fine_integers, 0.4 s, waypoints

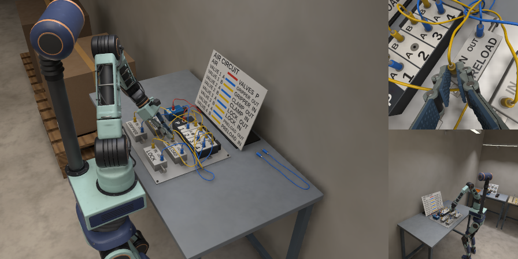R 371 270 83, 44 -46 -77, -71 -70 0, 13. Base. Camera -199 -984 1161, 39 69 -61, 88 -48 1
37101,26981,8254,25199,-10566,8976,1255,0,0,0

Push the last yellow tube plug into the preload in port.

37035,27012,7023,25209,-10554,8979,0,0,-5,0
